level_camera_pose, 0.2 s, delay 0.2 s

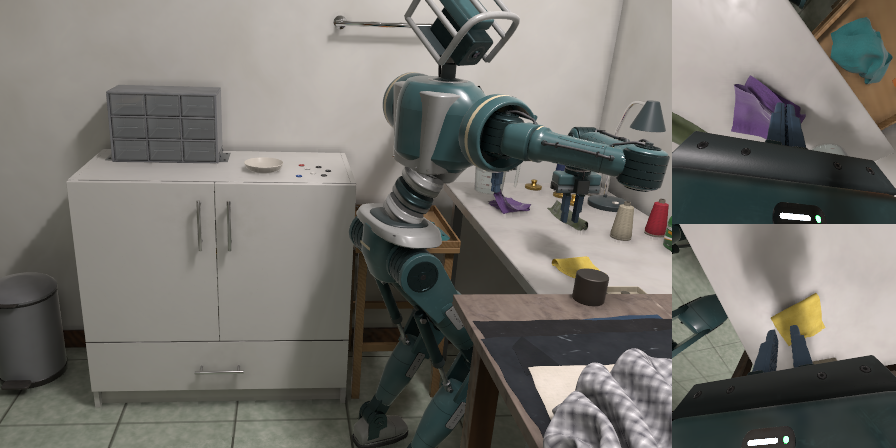R 633 525 1518, 0 100 0, 100 0 7, 19. L 555 586 1965, 0 100 0, -60 0 80, 2. Base. Camera 1416, 1 35 94, 100 -4 0
R658631629500600500600500507019 L639647741500600500440500580002 B500500500

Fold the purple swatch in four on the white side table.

L645631739500600500452500588001
